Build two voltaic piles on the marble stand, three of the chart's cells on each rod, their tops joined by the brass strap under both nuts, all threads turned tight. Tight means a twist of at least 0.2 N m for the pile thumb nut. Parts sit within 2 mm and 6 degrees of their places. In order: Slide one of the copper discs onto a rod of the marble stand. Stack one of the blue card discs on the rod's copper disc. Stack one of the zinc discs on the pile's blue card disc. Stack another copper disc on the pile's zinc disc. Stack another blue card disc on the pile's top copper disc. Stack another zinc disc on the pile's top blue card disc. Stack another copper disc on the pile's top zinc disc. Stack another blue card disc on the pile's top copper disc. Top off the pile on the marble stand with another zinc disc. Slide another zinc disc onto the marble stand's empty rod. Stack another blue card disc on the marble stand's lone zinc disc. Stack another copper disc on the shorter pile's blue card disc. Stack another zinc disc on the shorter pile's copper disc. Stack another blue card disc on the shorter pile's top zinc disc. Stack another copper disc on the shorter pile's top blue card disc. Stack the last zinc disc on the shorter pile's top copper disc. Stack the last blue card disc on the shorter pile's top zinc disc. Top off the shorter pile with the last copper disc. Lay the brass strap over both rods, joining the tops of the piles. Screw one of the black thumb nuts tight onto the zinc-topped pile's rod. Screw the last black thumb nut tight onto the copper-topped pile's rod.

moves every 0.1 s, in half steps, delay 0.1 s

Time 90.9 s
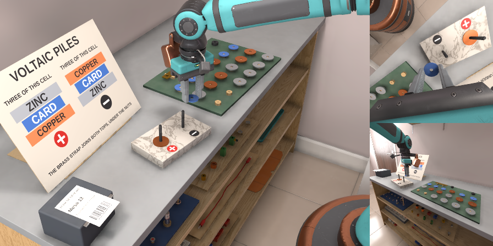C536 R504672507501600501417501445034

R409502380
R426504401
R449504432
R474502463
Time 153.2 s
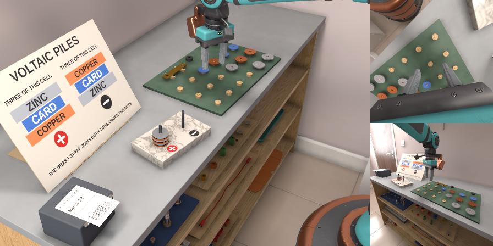C536 R525670558500600499417499445055

R580506647
R577532637
R566560621
R547576584
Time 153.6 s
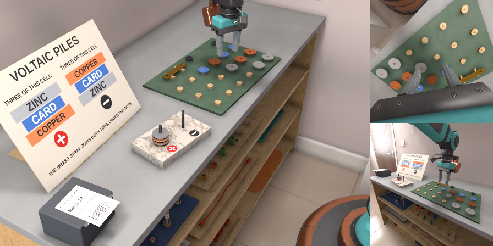C536 R538673581500600499417499445055

R527578549
R512554518
hold
hold
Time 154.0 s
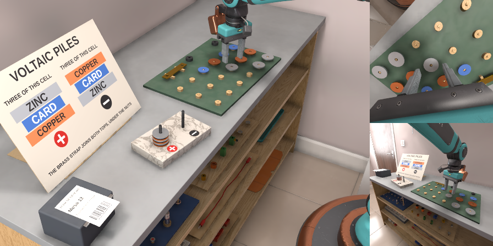C536 R543684590500600499417500445055

hold
hold
R500512500
R500522500
R502530501
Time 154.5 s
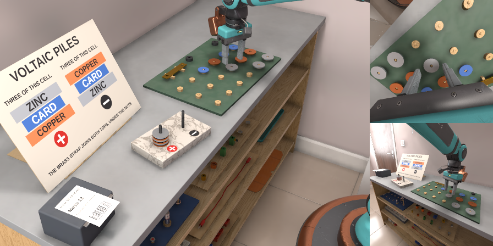C536 R543685590500600500417500445055

R502528501
R501520498
R501514498
hold
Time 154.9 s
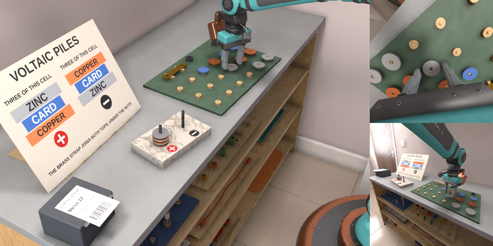C536 R543690590500600500417500445055

hold
R501500498
hold
hold
hold
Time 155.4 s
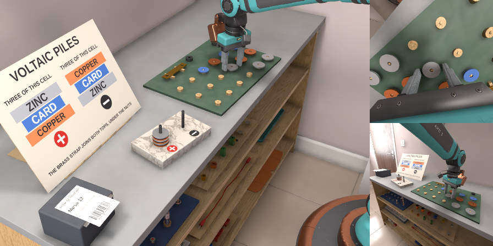C536 R543691590500600500417500445055

R501498498500500500460
R501498498500500500460
R501498498500500500460
hold
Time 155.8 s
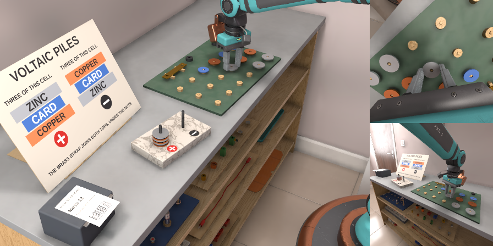C536 R543691590500600500417500445040

R501482498
R501456498
R494422484
R483394457
R464396421
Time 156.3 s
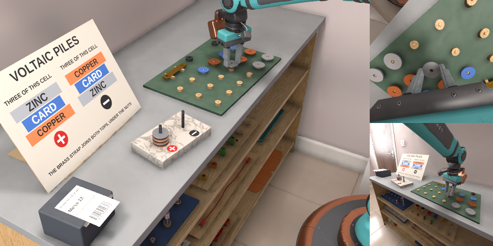C536 R542686590500600500417500445040

R448424386
R436458362
R430482348
R429492343
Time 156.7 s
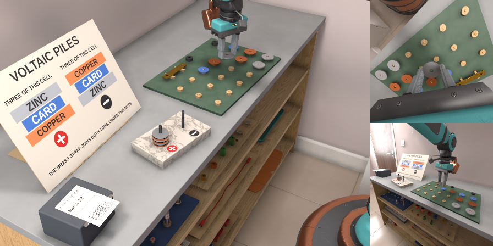C536 R533672571500600500417501445040

R427498342
R428498342
R428498342
R429498343
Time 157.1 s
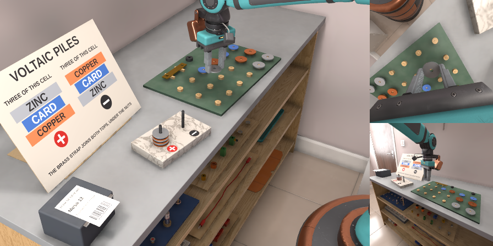C536 R521672545501600501417501445040

R429500343
R429500343
R428500342
R435502356
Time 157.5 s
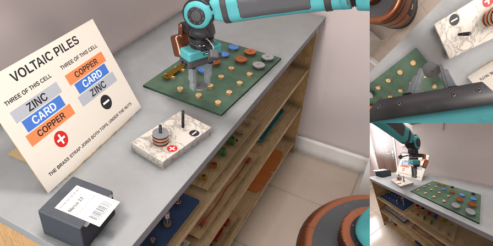C536 R511672523501600501417501445040

R447504381
R464504416
R481502453
hold
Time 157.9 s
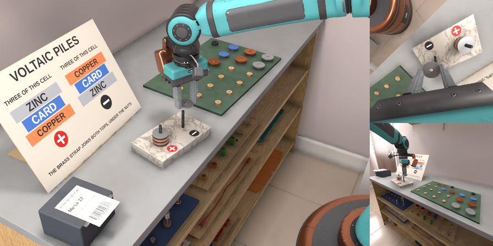C536 R501672502501600500417501445040

hold
hold
hold
R503508499
R503520499
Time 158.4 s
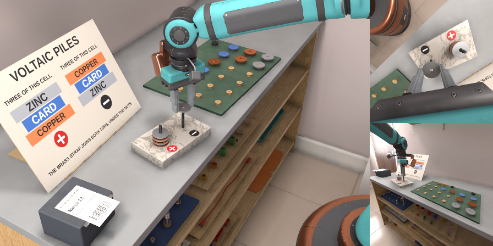C536 R500673499500600500417500445040

R503542499
R503558499
R503566499
R503564499
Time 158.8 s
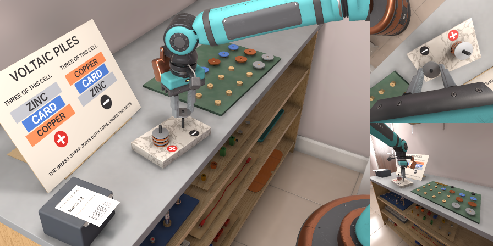C536 R500678499500600500417500445040

R503550499
R503540499
R503514499
hold
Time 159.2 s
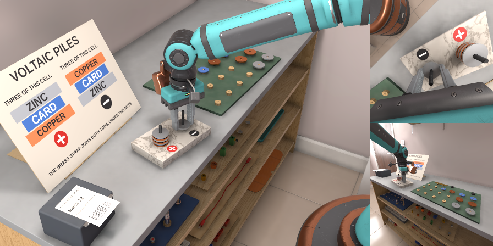C536 R500688499500600500417500445040

hold
hold
R503498499500500500518
hold
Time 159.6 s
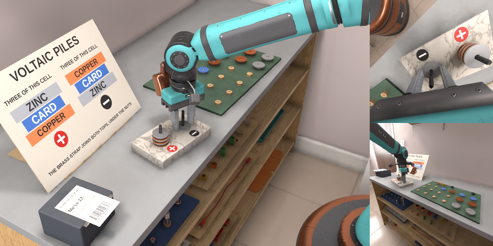C536 R500689499500600500417500445040

hold
hold
hold
hold
R503472499
